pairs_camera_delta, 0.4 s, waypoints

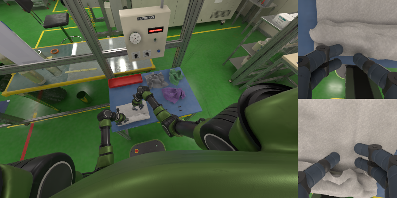R -97 89 955, 2 55 83, 85 -45 27, 20, tips 0 -19 146, 12 18 146, -12 17 146. L -225 200 884, -1 46 89, 97 -20 11, 14, tips 0 17 145, 12 -15 147, -12 -15 147. Base. Camera 1734, 0 -47 -88

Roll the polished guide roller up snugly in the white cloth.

R: position x=+0 y=+0 z=+0 grip=+1 thumb thumb_x=+0 thumb_y=+0 thumb_z=+0 index index_x=+0 index_y=+0 index_z=+0 middle middle_x=+0 middle_y=+0 middle_z=+0 | L: position x=-1 y=+1 z=+2 grip=+1 thumb thumb_x=+0 thumb_y=-1 thumb_z=+0 index index_x=+0 index_y=+0 index_z=+0 middle middle_x=+0 middle_y=+0 middle_z=+0 | base forward=+0 left=+0 turn_left=+0.0
